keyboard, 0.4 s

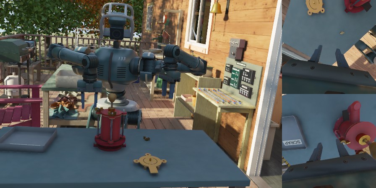R -217 387 1262, 0 100 0, 99 0 14, 45. L 152 316 1304, 0 100 0, -53 0 85, 45. Base. Camera 587, 2 24 97, 100 -7 0

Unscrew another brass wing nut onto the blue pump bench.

R> d31 s25 x1
